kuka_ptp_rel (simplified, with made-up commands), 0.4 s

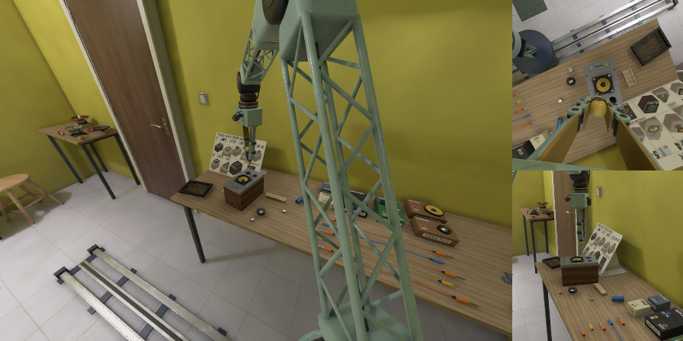R joints 9 31 88 0 61 -107, 823 -121 310, 0 0 -100, 99 14 0, 30. Torso joints 31. Base. Head -24 32. Camera 61 174 722, 77 -34 -54, -40 -92 0

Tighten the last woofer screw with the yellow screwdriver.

PTP_REL {A1 -0.02, A2 0.21, A3 -0.31, A4 -0.18, A5 0.10, A6 34.01}
GRIP(22.1)
